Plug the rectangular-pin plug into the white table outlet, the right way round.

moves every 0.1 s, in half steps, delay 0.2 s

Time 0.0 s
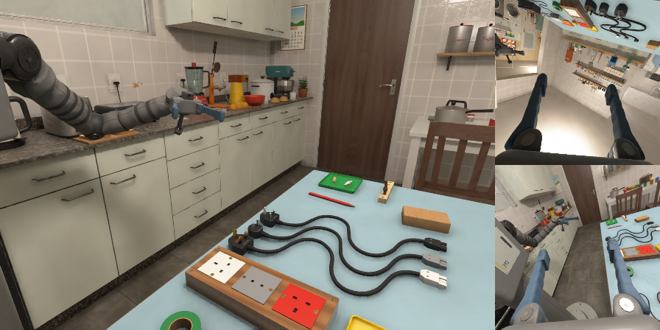C518 R423506308535514593591520463124e348562255 L465529447547507412587515547124e354547503

hold
L501502499
L507508496500498500500
L519520488501494501500
L531536478500490503500e509506494
L547554465501486504500e511508492
L557570456501482504500e516512490
L566584444504478504500e519516485
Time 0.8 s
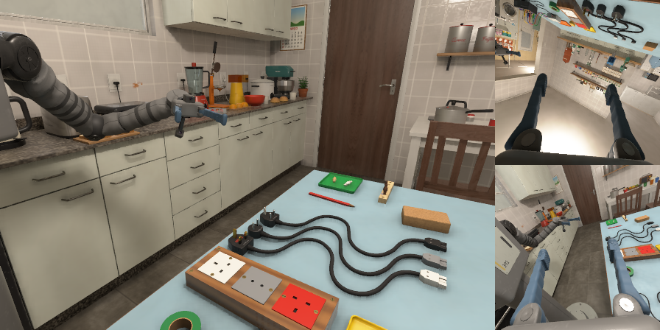C518 R423506308535514593591520463124e348562255 L468532445549508413585516550124e355548502

L570598435504476504500e521520482
L570608423506474503500e524520479
L565614415506472503500e524522476
L558616407506470500500e526522475
L545614403506470497500e527522474
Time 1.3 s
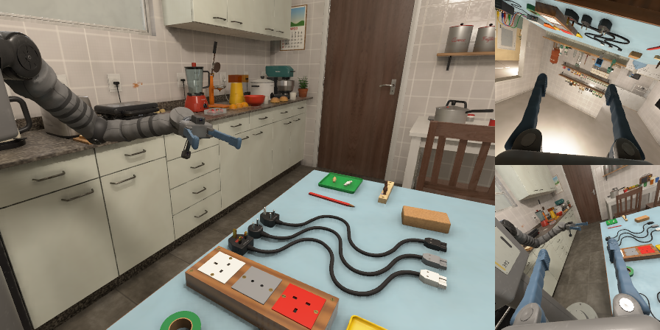C518 R423506308535514593591520463124e348562255 L481549434560511421577517561124e359551499

L533608399507472493500e527520474
L517600397507474490500e529518475
L501588398507476490500e529516475
L489576402504478487500e527514476
L479562409504480485500e527512479
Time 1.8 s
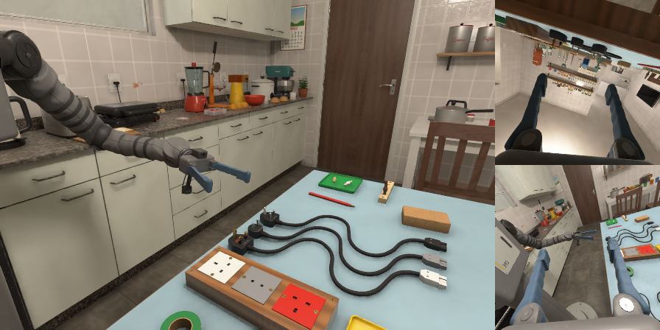C518 R423506308535514593591520463124e348562255 L489570415574511434565512575124e365555494

L469548416503484483500e526510481
L466538427503488483500e524508482
L461530437502492484500e520508483
L465520447500494486500e517506486
L469514460500496489500e513504490
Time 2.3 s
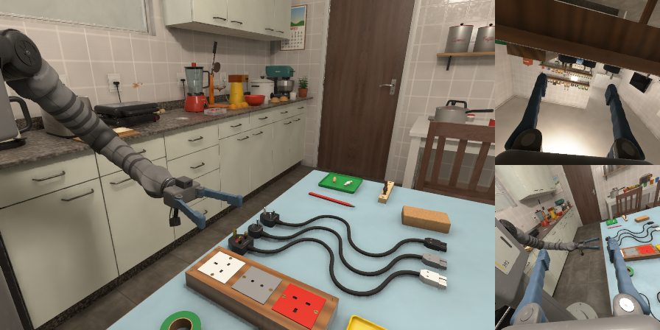C518 R423506308535514593591520463124e348562255 L485581398582505443557504582124e369558489

L478506471e510504493
L485504484e504502496
Le503500497
hold
hold
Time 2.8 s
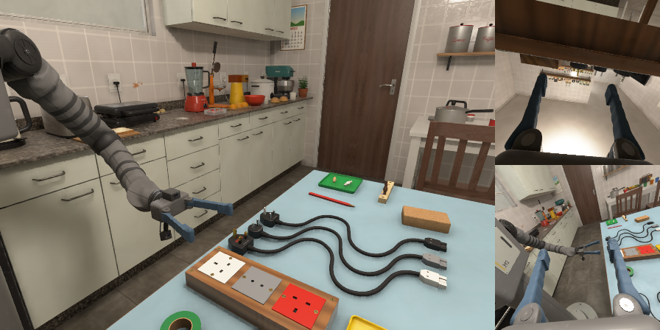C518 R423506308535514593591520463124e348562255 L480583392584500445555500584124e372559487

hold
L503502497500500500460
L506502497500500500460
L510504493500500500460
L516506490
L523512483500500500460
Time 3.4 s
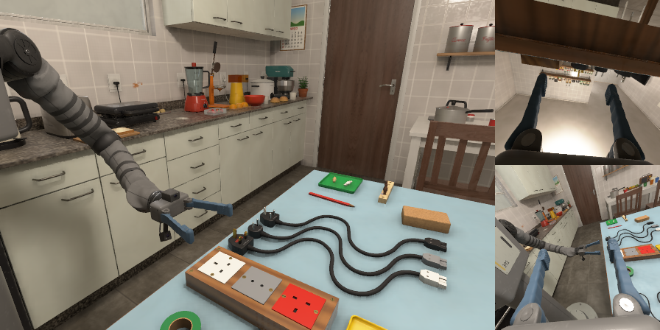C518 R423506308535514593591520463124e348562255 L480583391584500445555500584124e372559487

L531516478500500500463
L544522471
L556526465
L563524461
L563520461
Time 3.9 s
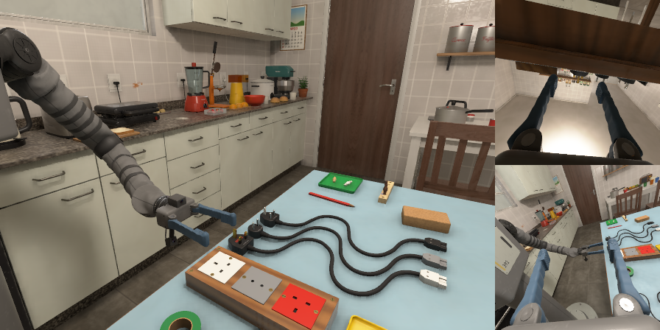C518 R423506308535514593591520463124e348562255 L485586388584500445555500584084e376561483

L561512463
L557508464
L550504468
L540502475500498500500
L527500485
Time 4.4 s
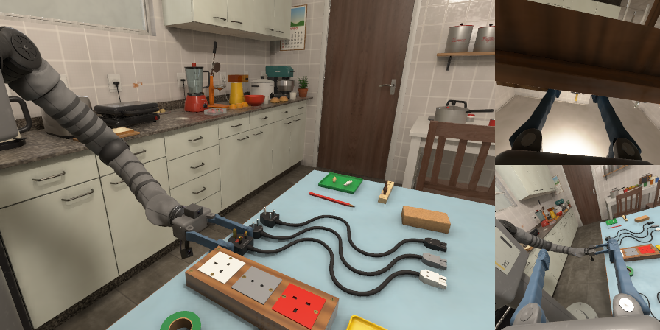C518 R423506308535514593591520463124e348562255 L497589380584500445555500584058e385564473

hold
hold
L503500497500500500472
L501500499
L500500500
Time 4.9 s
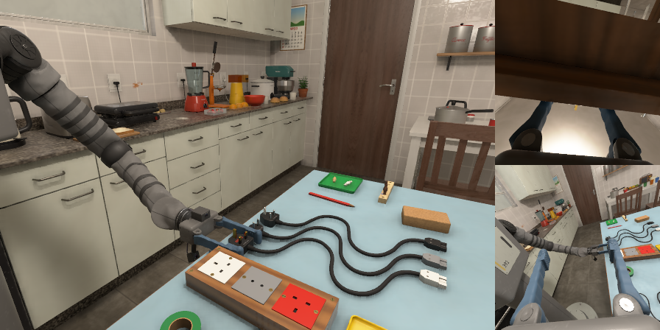C518 R423506308535514593591520463124e348562255 L501589378584500446554500584058e389564468

hold
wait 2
L500498500
L500482500
L500462500
L500436500e491498514
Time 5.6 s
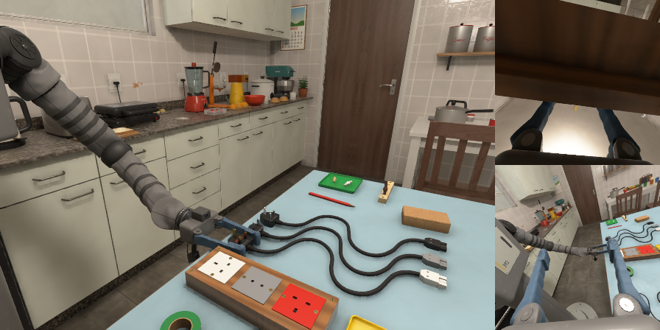C518 R423506308535514593591520463124e348562255 L501589378584500446554500584044e389564468

L500424500
L500432500
L499450499
L499472499
hold
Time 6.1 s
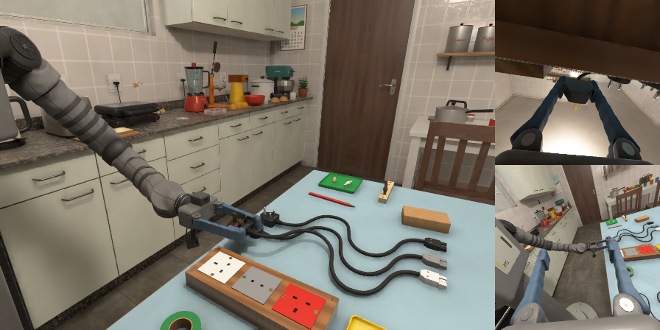C518 R423506308535514593591520463124e348562255 L502578378584500446554500584044e389563471

hold
hold
hold
hold
L500498500481500512500
L500498500461500526500
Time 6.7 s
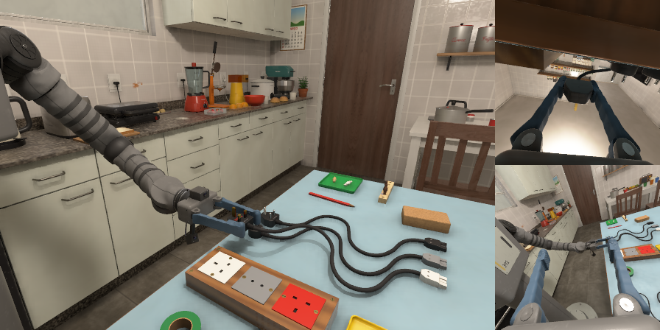C518 R423506308535514593591520463124e348562255 L501576378584500446554500584044e389562472

L500500500431500544500
L500500500411500558500
L500500500393500571500
L500500503383500578500
L499500501376500582500
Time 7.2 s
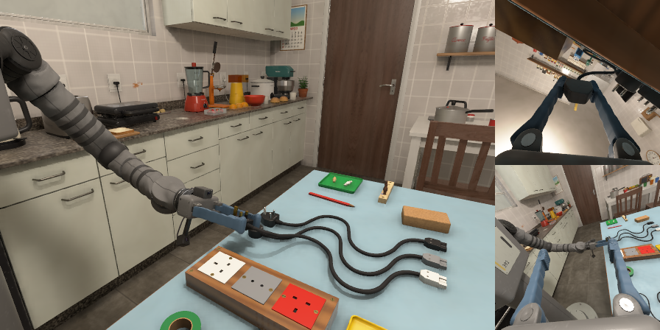C518 R423506308535514593591520463124e348562255 L501576377584500445550541576044e386565469

L499500501374500583500
L500500500373498584500
L500500500373500584500
L499498499370500584500
L500500500372500583500
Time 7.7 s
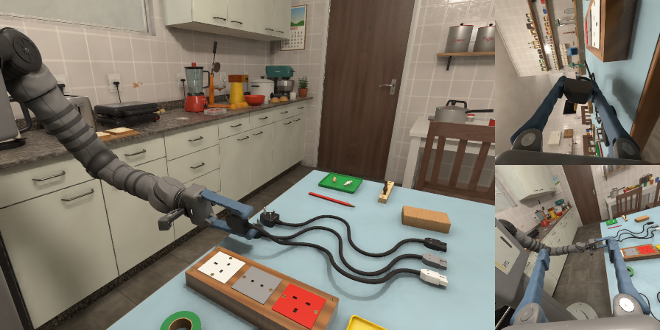C518 R423506308535514593591520463124e348562255 L501576378584500446509599514044e379571462

L500500500376500582500
L500500500383500578500
L500500500396502571500
L499500496410502560500
L492498472430502546500
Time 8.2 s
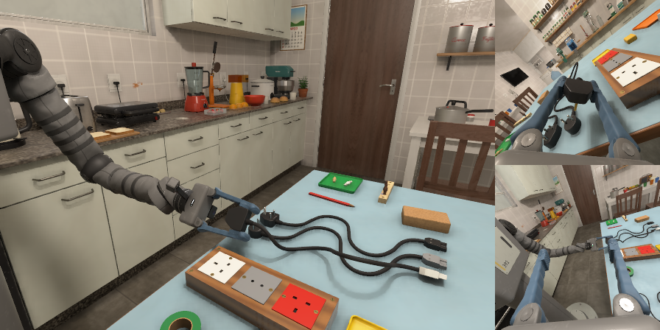C518 R423506308535514593591520463124e348562255 L501575378584500446461568438044e377573458

L482494442449502533500
L476490418461502526500
L472488408467502524500
L472488405469502522500
L473490403470502521500
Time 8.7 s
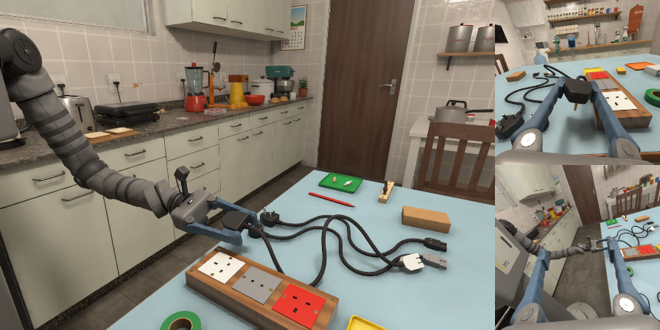C518 R423506308535514593591520463124e348562255 L499574370584499446447524418044e375575452

L476500415476502518500
L481512432480502514500
L488520456487502510500
L492522477
L496518490
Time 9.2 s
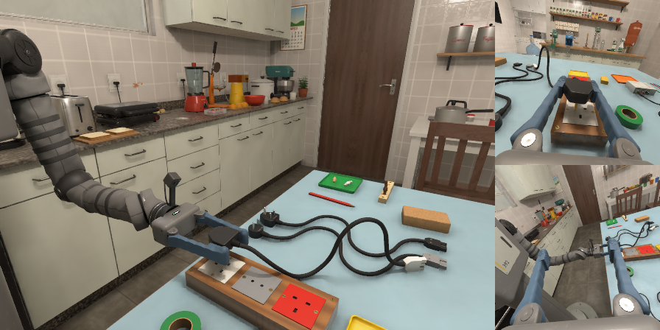C518 R423506308535514593591520463124e348562255 L495574354584500446446503416044e371579436

hold
hold
hold
hold
hold
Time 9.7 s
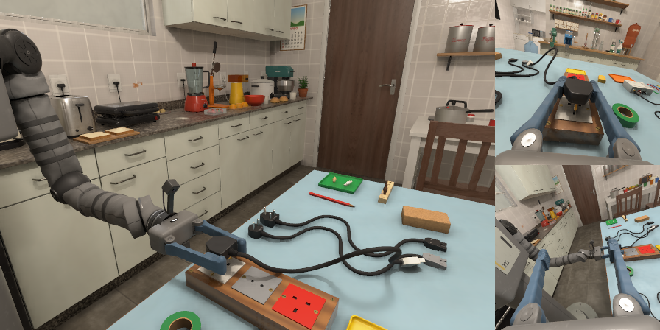C518 R423506308535514593591520463124e348562255 L494576352584500445445500416044e370579433

hold
hold
hold
hold
hold
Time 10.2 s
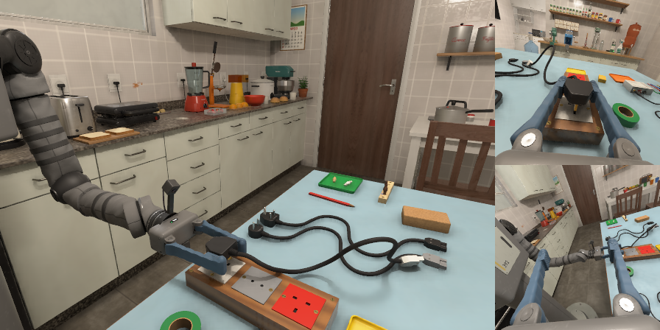C518 R423506308535514593591520463124e348562255 L494577352584500445445500416044e370579433

hold
hold
L499504499500506506500
L497508497500510508500
L499510499
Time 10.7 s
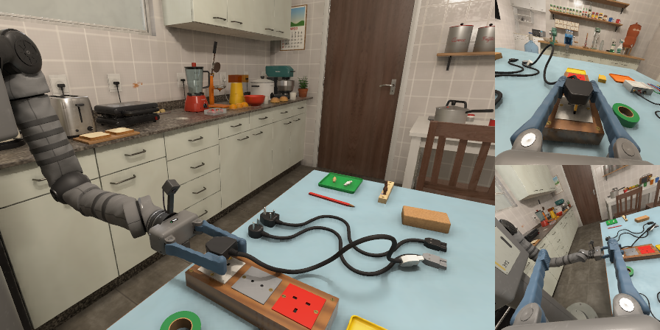C518 R423506308535514593591520463124e348562255 L494577352584500445445500416044e370579433

L499512499498506507500
L499514499
L500516500
L501518499
L501522499
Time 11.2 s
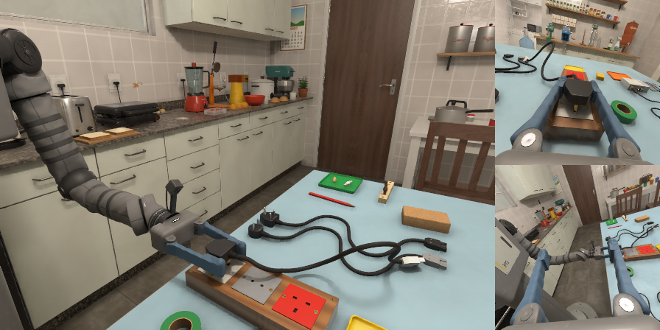C518 R423506308535514593591520463124e348562255 L494578352582502442442498418044e372578438

L503520497
L501516496500502500500
L501518496
L501522496
L503522497500500500500
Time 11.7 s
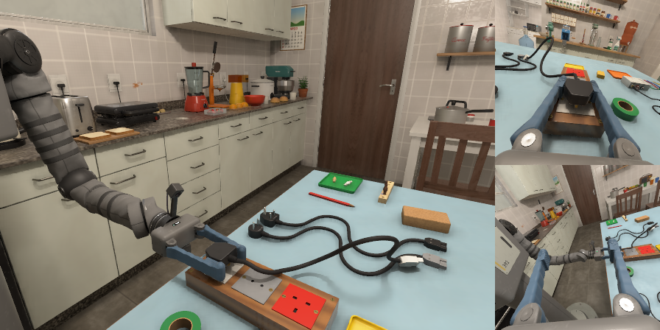C518 R423506308535514593591520463124e348562255 L494580352581502442442498418044e372578438

hold
L503524497
hold
hold
hold
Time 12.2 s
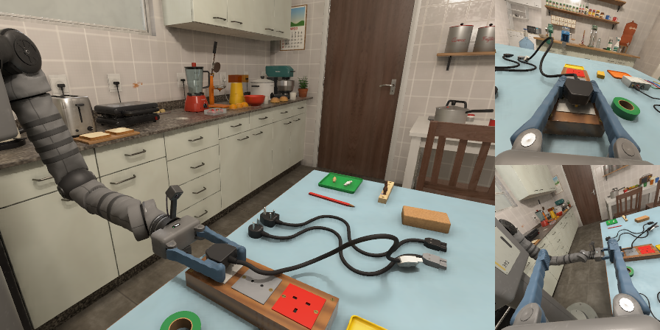C518 R423506308535514593591519463124e348562255 L494581352582501442442499418044e372578437

hold
hold
hold
hold
hold
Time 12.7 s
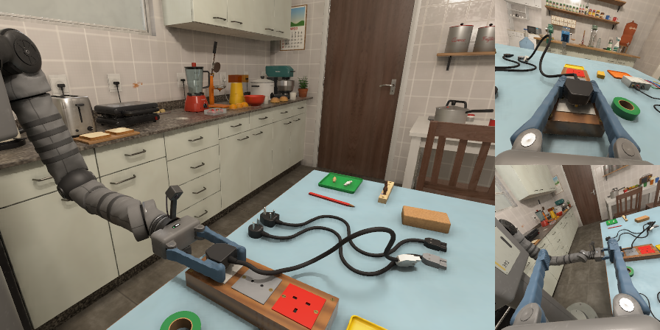C518 R423506308535514593591519463124e348562255 L494581352582501442442499418044e372578437

hold
hold
hold
hold
hold
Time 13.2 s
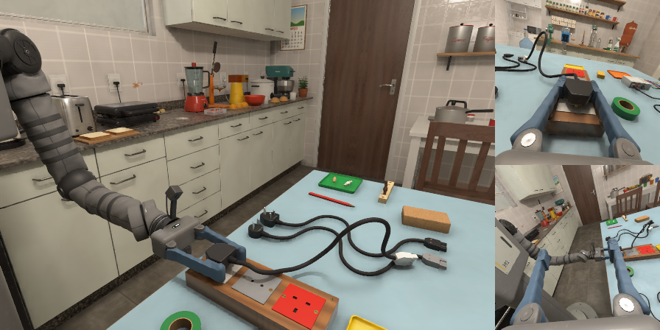C518 R423506308535514593591519463124e348562255 L494581352582501442442499418044e372578437

hold
hold
L503522497499502504500
hold
hold
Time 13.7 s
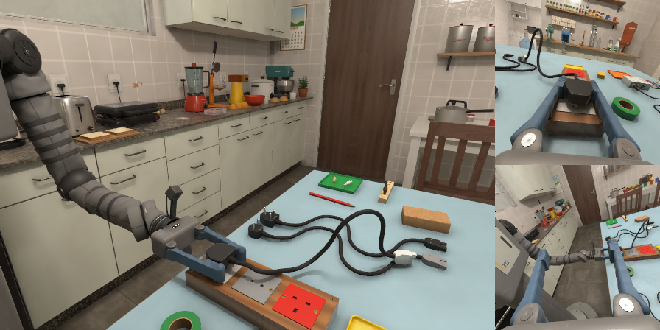C518 R423506308535514593591519463124e348562255 L494581352582501442442499418044e372578437

hold
hold
hold
hold
hold
